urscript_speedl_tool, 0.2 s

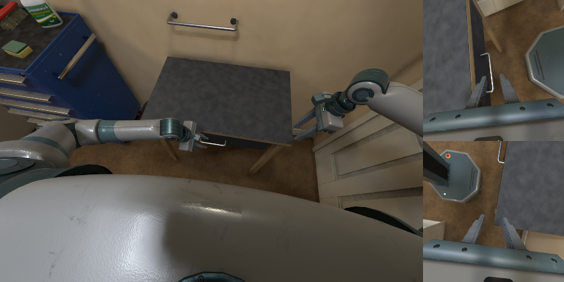R 351 561 296, -18 98 2, 16 1 99, 49. L -35 731 322, 46 87 17, -15 27 -95, 35. Base. Camera 1472, 0 91 41, 100 0 0

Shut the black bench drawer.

speedl(in_tool([0.000, 0.000, 0.000, 0.00, 0.00, 0.00]), a=5) # right
rq_move(157) # right
speedl(in_tool([-0.033, 0.018, -0.145, -0.19, -0.05, -0.09]), a=5) # left
rq_move(182) # left
set_base([0.000, 0.000, 0.00])
